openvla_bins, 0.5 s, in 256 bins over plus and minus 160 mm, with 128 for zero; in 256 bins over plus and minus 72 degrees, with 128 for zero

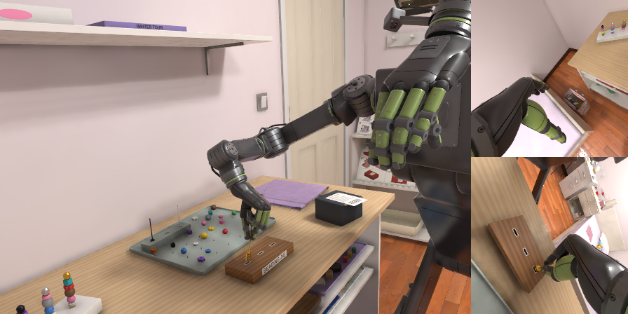R 43 203 955, -14 99 -1, 96 13 -25, 0, tips 15 36 125, 17 50 125, 6 43 70, -10 40 63, -21 40 57. L 220 -11 467, 7 97 22, 84 -18 51, 96, tips 15 12 123, 21 -106 124, 4 -106 125, -13 -107 122, -28 -104 102. Base. Camera 511, -7 -97 -22

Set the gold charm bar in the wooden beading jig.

129 132 129 127 135 129 0 128 128 128 128 128 128 128 128 128 128 128 128 128 128 128 128 128 128 128 128 128 255 128 128 128 128 128 128 128 128 128 128 128 128 128 128 128 128 128 128
